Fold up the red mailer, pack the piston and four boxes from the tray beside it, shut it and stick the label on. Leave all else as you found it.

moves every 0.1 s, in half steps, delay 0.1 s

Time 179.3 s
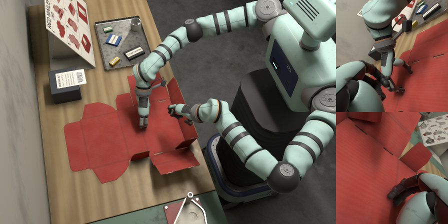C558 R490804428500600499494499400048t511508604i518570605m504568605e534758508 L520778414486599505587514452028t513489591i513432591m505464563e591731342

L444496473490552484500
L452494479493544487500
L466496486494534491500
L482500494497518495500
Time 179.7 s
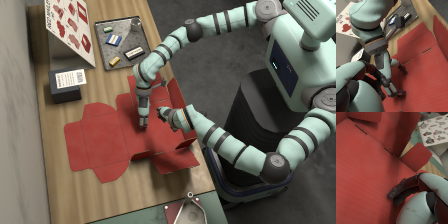C558 R490804428500600499494499400048t511508604i518569605m504568605e534758508 L509777409498600501565502424028t513489591i513432591m505464563e584729348

hold
hold
hold
hold
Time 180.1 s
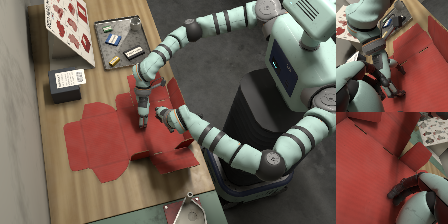C558 R490804428500600499494499400048t511508604i518569605m504568605e534758508 L508777409500600500561500421028t513489591i513432591m505464563e582730350

Li500499502
Lt501504506i500495508m500499510
Lt502511512i502487513m499492527
Lt499518512i503483511m498468540
Lt500518507i504487505m498449533
Li504494501m499454517
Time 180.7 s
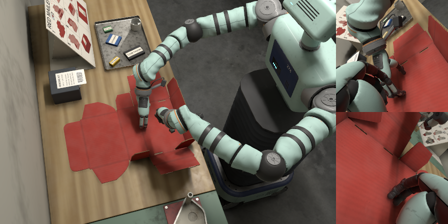C558 R490804428500600499494499400048t511508604i518569605m504568605e534758508 L508777409500600500561500421048t515498602i514419604m504457588e582730350

Lt499505500i502497500m500476503
Lt499502500m500490499
hold
R498512509502502500500 Lt499494501i500505501m500505500
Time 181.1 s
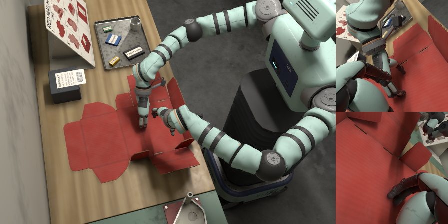C558 R490804428500600499494499400048t511508604i518569605m504568605e534758508 L508777409500600500561500421081t513510603i517413605m503414606e582730350

R495484512500504500500 Lt500489501i500511501m500512500
R484450527496514501500 Lt500484501i500511500
R471420548488528503500t500499500i499499500m500501500 Lt500487500m500511500
R459424568484538504500t500499500m500501500 Lt500494500i500506499m500505500
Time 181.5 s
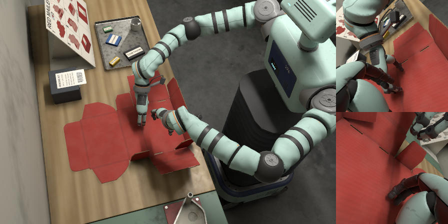C558 R487799431500600498490498401048t513510604i518571605m503569605e533756513 L507778408500600500561500421066t513500605i517423606m503422605e582730350

R445444579483540504500 Lt500495500m500505500
R431472581483540504500e507492554 L494512501t500498500i501500500m500501500
R424498576483538506500 L475536500t500490500i500503500m500502500
R429510565487532507500 L461558499t500499500i500502500m500502500
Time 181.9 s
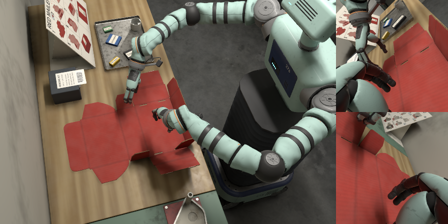C558 R475787447494599487461485409048t513509604i517570605m503570605e533752528 L507778409500600500561500421052t513493605i517428605m503428605e582731350

R445512553491524506500 L452572499t500493500i500506500m500503500
R467506535493516504500 L461576499t500503500i500501500m500502500
R489500515497508503500 L476574502
L490562500
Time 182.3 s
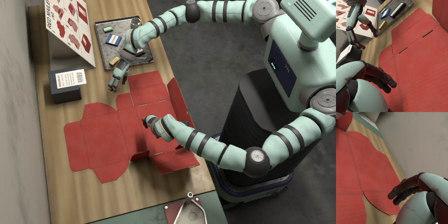C558 R462789458487597480446477419048t513509604i517570605m503570605e535754533 L498793409501600500561500421044t513487605i518431605m503430606e576741358

R504498499 L498544500
L502530500
L502520500
L504516499m500499500
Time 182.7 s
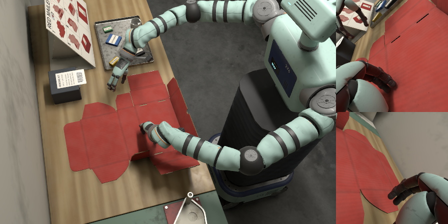C558 R462789459486597480445476420048t513509604i517570605m503570605e535754533 L496803409500600501561501421048t513491605i518430605m503431605e575748362

hold
L503518497
hold
hold
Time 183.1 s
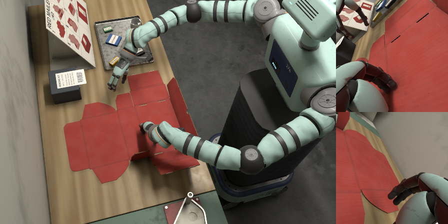C558 R462789459486597480445476420048t513509604i517570605m503570605e535754533 L496804409500600500561500421048t513491604i517430605m503431605e575748362

Li501500500
R500498498 Lm500498501
R497498497 L503516497500502500500
Lm500498501
hold
R501498498
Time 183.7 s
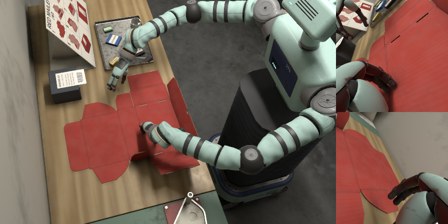C558 R461789458486597480445476420048t513509604i517570605m503570605e535754532 L496804409500600500561500421048t513491604i518430605m504431605e575748362

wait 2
Rt500497501i500503501m500496499 Lt499500500
Rt500492501i498509501m500484491
Rt500485500i496515500m501469473 Lm500497501
Rt500484498i496515498m502471465 Li500501500
Rt500487498i497510498m502483467 Lt499500501
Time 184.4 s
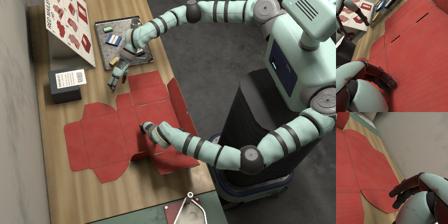C558 R462789458486597480445476420052t512502605i516579606m504554596e535754532 L496804409499600500561501421048t513491604i518430605m504431605e575748362

Rm501495481
Li500501501
Rm500500497 Lt498500501
Rt500507502i500498501 L504518499
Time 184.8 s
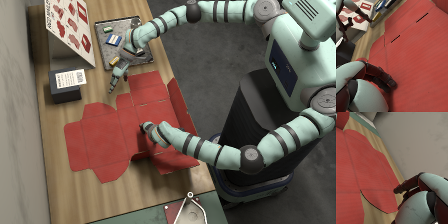C558 R462789458486597480445476420061t512489603i513589604m505537564e535754532 L496803409500600500561500421048t513491605i518430605m504430605e575748362

Rt501510499i500493501 L504524499
Rt500512496i500489497 L503530497t499501500m500499501
Rt500512490i500488492 Lt500492499i500505499m500503500
R498504499t500511487i500491489 L503532497t501482497i500511498m500507499
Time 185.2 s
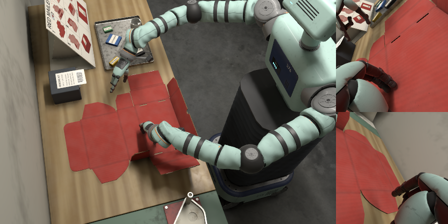C558 R462789458486597480445476420045t513501602i513578606m505537563e535754532 L496803409499600500561500421048t513491605i517431606m504430605e575748363

R497516497t500507491i500492488 Lt502474495i500517497m500510498
R499532496t500504494i500497494 Lt501478497i500512499m500507499
R499544496t500503498i500497496 Lt501484498i500503500m500502500
R497552497i500499500 Lt501491499i500494501m500497501
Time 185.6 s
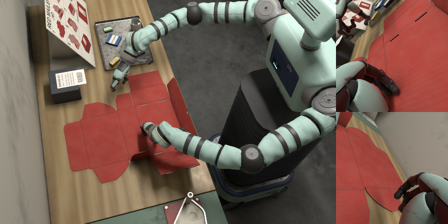C558 R462794458486597480445476420031t513510591i513569593m505537563e535756531 L496804408500600499561499421034t513488604i517444604m503437604e575748363

R497552497t500509499i501492499m500500498 Lt500494500i500491501m500496501
R499548494t500502500i500499500m500500499 Lt500497500i500490501m500495501
R499536496t500499500i500500499m500499500 L500528502t500498500i500490501m500494501
R500526498m500500501 Lt500499500i500490501
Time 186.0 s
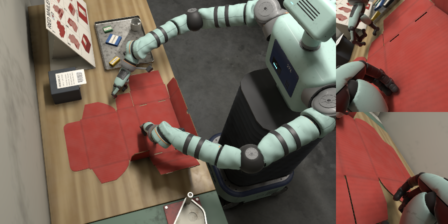C558 R462805457486597480445476420024t513515591i513565592m505537561e537762528 L496804409500600499561499421037t513489604i517442604m504437604e574748363

R498514500 Lt500499501i500491502
Lt500499501i500491502
Lt500500501m500495502
Rt500497500 Li501491501
Rt499497500
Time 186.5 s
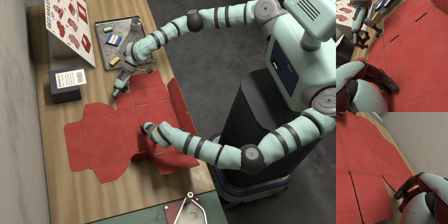C558 R462806457486597481445476420026t513513591i513567591m505537562e537763528 L496804409500600500561500421040t513489604i517440604m504434604e574748363

R501506494t500496500 Lt500500501m500496501
R501506489 Li500492501
R502506485t501496500 Lt500500501
R504508483t503498500
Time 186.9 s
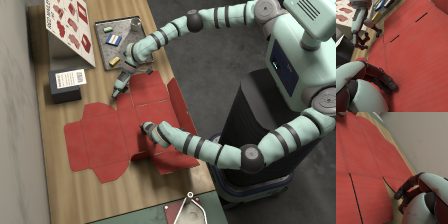C558 R462806456486597481445476420029t510511590i513567591m505537562e537763527 L496804409500600499561500421042t513490604i518437604m504434604e574748363

R503508487
R502506491t506499500
R500500492
R500494492t508500500
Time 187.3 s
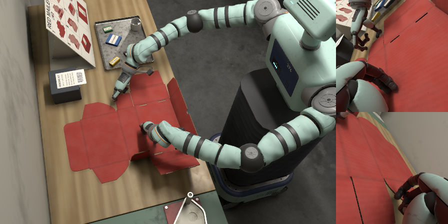C558 R463806455486597481445477420030t508510591i513567591m505537562e537763526 L496804409500600499561499421043t512491604i517437604m504434604e574748363

R501486489t509500500
R503478489t509501499 Lt500499500
R505474486t510502499
R504474483
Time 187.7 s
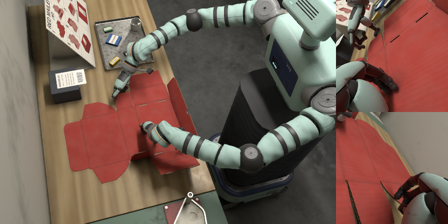C558 R463803455486597481445476420030t509509591i513567591m505537562e537762527 L496804409500600499561499421044t512492604i517438604m504434604e574748363

R505472478t511502499
R508472473
R508472467t511503498
R511474460t512502498
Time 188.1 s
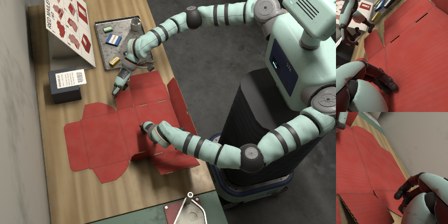C558 R464796453486597481446476420029t510510591i513567591m505537562e536759528 L496804409500600500561500421044t512492604i517438604m504434604e575748363

R513480452t512502498
R515486443
R515500437
R517510436t506496500e494500468
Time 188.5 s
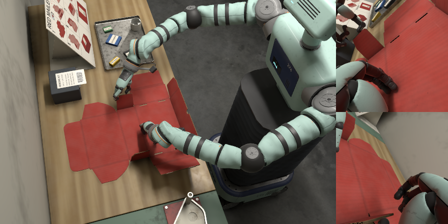C558 R466789443486597480446476420023t518516589i513567591m505537562e534755524 L496804409499600500561500421044t512491604i517437604m504432604e575749363

R518524438t505493501e498506466
R516524438t501495501e500510459
R515532445t499496500
R515540451t497497500
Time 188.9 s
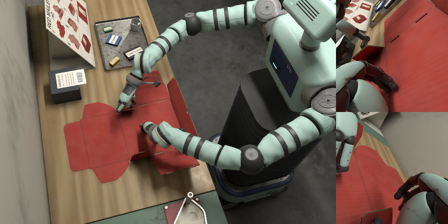C558 R470794430487597480445476420029t522511590i513567591m505537562e533756516 L496804409500600500561500421044t513491604i518436604m504432604e575749363

R510544465t496498500
R505536480t496498500 L501526498
R497498505t496499500 L501510498
R489462530500498500500t496500499 L506494501e502490491
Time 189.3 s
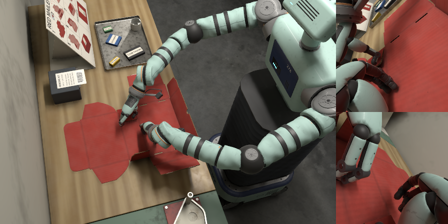C558 R473802424487597480445476420031t518509591i513567591m505537562e534760509 L496804409500600500561500421044t513490604i518436605m504432604e575748363

R490454544505482503500t495501499 L527488510
R497464548510466508500t495501499 L551486516
R508476541515456509500t498501500 L555496515t500501500i500499500
R512486530516452508500 L542512512
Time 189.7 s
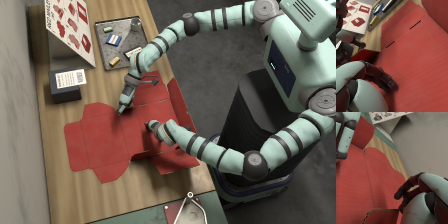C558 R470794433486598483460479411029t512510591i513567591m505537562e533756516 L502802411499600500561500421047t513490604i518431605m504430605e578745357

R510494522516450508500 L520520507
R507498519517448510500 L506520501
R507498519517450510500 L504520499
R507498519516452508500
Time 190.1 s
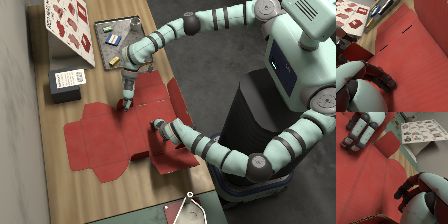C558 R472793438483598490499489401029t513511591i513567591m505537562e532754514 L506804412499600500561501421048t511491604i517431605m503431605e579745355

R506498515514460507500 Lt502500501
R505498513512470505500 Lt503500501m500499501
R504498507507484502500
hold
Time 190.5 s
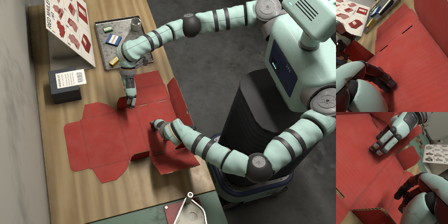C558 R473792442480598493526499404029t513511591i513567591m505537562e532751509 L506804412499600500561500421048t511491604i517431605m503431605e579745355

Lt504500501i501499501
hold
Lm500498501
hold
Lt504500500
R500500502 L504522499
Lt505501500
Li500498499
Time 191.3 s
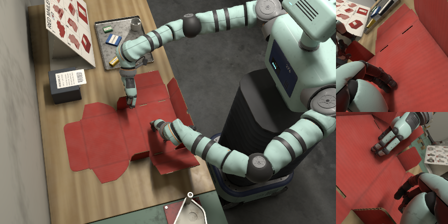C558 R473793442480598494527499404029t513511591i513567591m505537562e532751508 L506803412499600500561501421048t512491604i518431606m504431605e579746355

hold
hold
Rt500500501i500501502m500500501 Li500499500
Rt501497506i500506508m499500510 Lt505500501i500501501m499497501
Rt502490512i502514513m499508527
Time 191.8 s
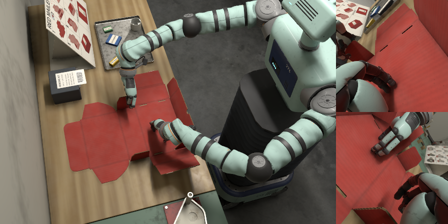C558 R473793442480598494527499404029t513510591i513568592m505537562e532751508 L506804412499600500561500420049t512492604i518429605m504431605e579746355

Rt501483512i503517511m498533540 Lt506500501
Rt499483507i504513506m499551533 Li500502500
Rt500488501m499546517
Rt499495499i502503499m500525503
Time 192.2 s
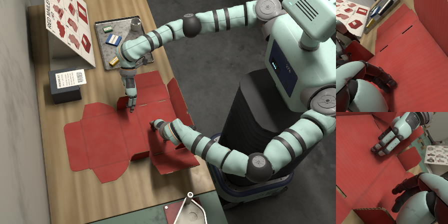C558 R473793442480598494527499404067t514495604i516587605m504562603e532751508 L506803412499600500561500420049t512491605i518429606m503430605e579746355

Rt499498499m500510499 Lt506500500m500497501
Ri501503499 Li500502500
Rt502514501i501503499m500489499
Rt504524502i501494501m500482500 Li499503500
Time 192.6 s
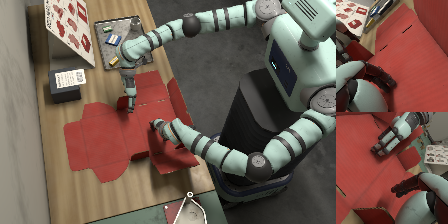C558 R473793442480598494527499404081t513490603i517587605m503589606e532751508 L506803412499600500561500420049t512491605i518429605m503431605e579746355

Rt504531502i501482503m499485501 Lt507500500
Rt503526500i502482503m499483498 Lm500496501
Rt502523499i501482502m500483497
Rt502521497i500482499m501484496
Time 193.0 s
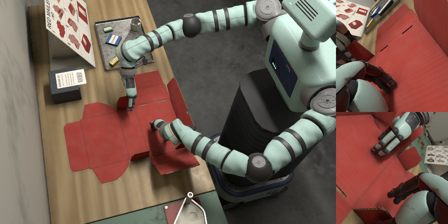C558 R473793442480598494527499404040t516518606i519570608m503571606e532751508 L506804412499600500560501420049t512492604i518429605m503431605e579746355

Rm501486497 Li500504500
Ri499488498m500488497
Ri499490498m500488497
Ri499492497m500488496 Lt507499501i499504499
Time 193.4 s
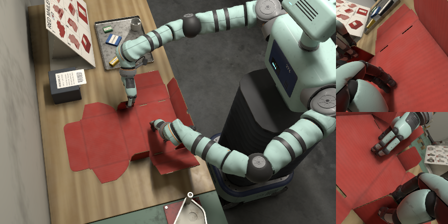C558 R473793442480598494527499404003t518537603i518552608m503552602e532751508 L506804412499600500560501420049t512492604i518429605m504431605e579746355

Rt499506497m501488495
Rt498510495 Lm499495501
Rt498514493i500495497 Li500499500m499496501
R502498500t498519491i500492496 Li501498501
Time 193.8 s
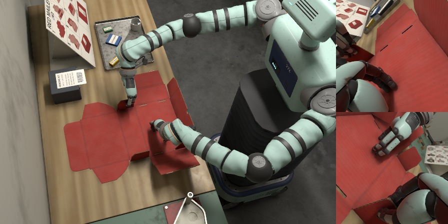C558 R473793442480598494527499404000t517534604i518546605m504546601e532751508 L506803412499600500560500420047t512491604i517433604m504430605e579746355

R511494503500504500500t497522489i499490495 L504526501i501497501
R520488507500506500500 L506530501t508500501
R527488508500508500500
R529492507500508500500 L506530499
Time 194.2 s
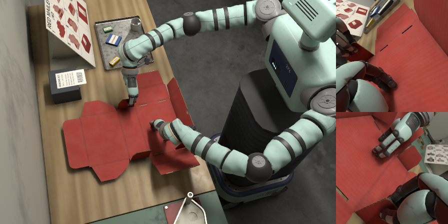C558 R475792443480598495525500403000t515535603i517545604m504546601e532752513 L506803412499600500560500420048t512491604i518432605m504430605e579746355

R531492507498508499500 Li500497500
R532494506498508499500
R531498507500506498500 Lt506498500i499496500
R530502505500504498500
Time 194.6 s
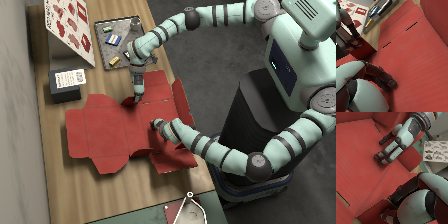C558 R481792445479598496518499402000t513535603i517545604m504546601e533754522 L506803413500600500560500420050t515493605i519431605m504429605e579746355

R530508505500504498500e504502526 Lt504496500
R528514505501504498500 Lt503496500m498498502
R524522506t505521490 Lt503495500i499498501
R522528507500502498500 Lt502495500m498499502
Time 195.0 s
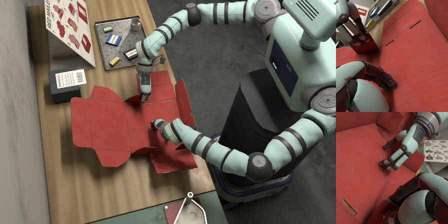C558 R488793447479598496514499401000t509535603i517545604m504546600e534755528 L506804412499600500560500420052t515493605i518430605m504428605e579746355

R520534505501506498500t507520490i500489495 Li499498500
R513536503501510498500 Lt502495500m499501501
R505530497501518498500 Lt502495500i499499500
R498522490501528498500 Li500501500m499502501
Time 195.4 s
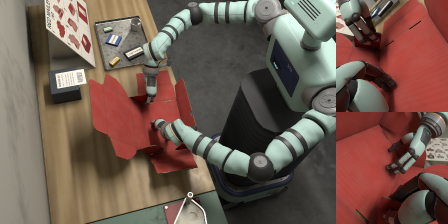C558 R493796447478598497510499400000t510537602i517547605m504547601e536757532 L507803412499600501560501420052t514492604i517428606m503427605e579746355

R494516485501532498500 Lt501494500i501502500
R492514485501532498500 L499530496m500503501
R492514485500532498500
R494512485500532500500 Lt501493500i501502499
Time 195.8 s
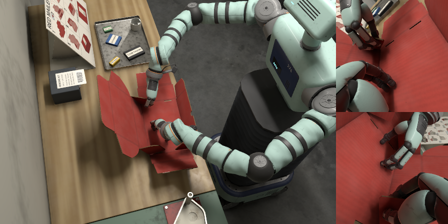C558 R493797444479598502487499401000t511538602i517547605m504548601e536757531 L506804413499600501560501420052t514493604i517429605m503428605e579746355

R495510487502534500500 Lt500492501i501502500
R495510487501532498500 Li501502500m499503501
R495512487500526498500 Lt499490500i500501500
R495514489500518500500
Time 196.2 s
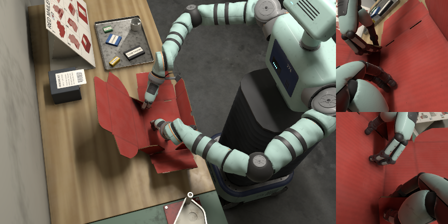C558 R492798442480598507464499407000t510538602i517547605m504549602e535757528 L506804413499600500561501420052t514494605i518431605m504429605e579746355

R499512494500510500500 Lt499489500m499503501
Lt499488500
Lt498488500i500500501
Lt498487500
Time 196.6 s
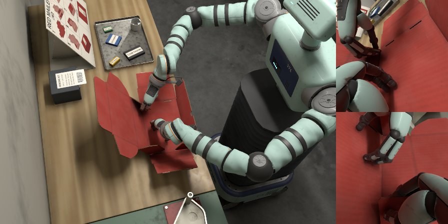C558 R491798441480598509455499411000t509538602i517547605m504549602e535758526 L506804413499600500561501420052t514494605i518431605m503429605e579746355

Rt504502500i500498499m499504503 Lm500504502
Rt505510496i500490496m500500501 Lt498486499
Rt507521489i499482491m500496499 Li499499500
Rt508525485i499479489m500492496 Lt497486499
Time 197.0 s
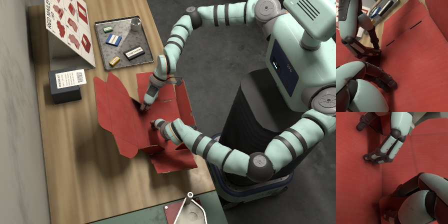C558 R492799441480598509455499411000t509538602i518548605m504550603e535758526 L506803413499600501561501421051t514494605i518431606m503429606e579746355

Rt507525486m500493497 Lm500505501
R503506505500492500500i499480490 Lt497485499
R507504513502486501500 Lm500506501
R507504513502482501500t508523487m501493497
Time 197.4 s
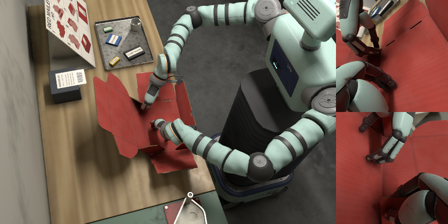C558 R492798442479597508458499409000t508539601i517548605m503550603e535758527 L506803413499600501561501421051t514493605i517430606m503429606e579746355

R505506511502482501500 Li501500499m500506500
R505506511502482501500 Lt497485498
R505506511502482501500m500492496 Lt496484498m500507500
R504508509502484501500
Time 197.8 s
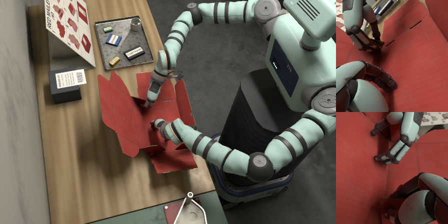C558 R494798444476597506470499404000t509540601i517548605m504550603e536757531 L506803413499600500561501421051t514493604i518430605m504429605e579746355

R504508509503484503500 Li500500501
R504508509503482503500
R504510509501482504500 Lt496484499m499508501
R508516508501484506500
